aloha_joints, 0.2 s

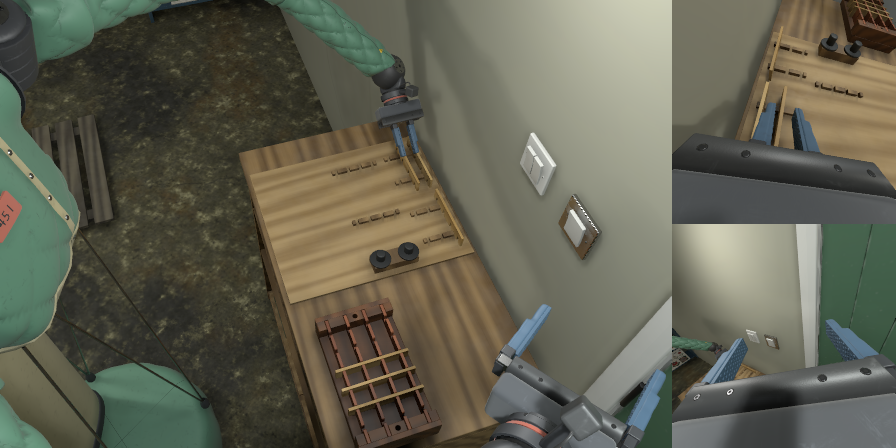R joints 44 33 -3 104 -100 66 -25, 879 -304 691, 65 75 -12, 76 -65 7, 110. L joints 76 55 -123 63 0 53 -122, 821 519 78, 24 -79 -57, -95 -30 0, 24. Torso joints 890. Camera 612 -566 1285, 1 58 -81, 100 -2 0
[1.325, 0.967, -2.149, 1.097, 0.006, 0.918, -2.129, 0.22, 0.774, 0.567, -0.056, 1.813, -1.738, 1.146, -0.434, 1.00, 0.890]

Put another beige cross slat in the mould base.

[1.301, 0.951, -2.141, 1.065, 0.013, 0.936, -2.144, 0.22, 0.775, 0.568, -0.056, 1.815, -1.738, 1.146, -0.432, 1.00, 0.890]
